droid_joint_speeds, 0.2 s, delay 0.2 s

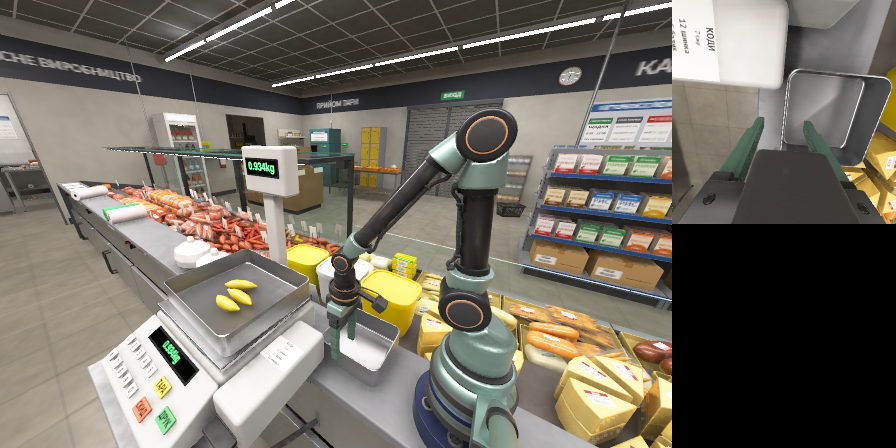R joints -10 -1 145 36 9, 254 43 965, 0 0 -100, 0 -100 0, 57. Camera 34 384 1422, 54 -76 -35, -81 -58 0

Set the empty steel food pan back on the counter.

[0.00, -0.48, -0.24, 0.73, 0.00, 0.03]
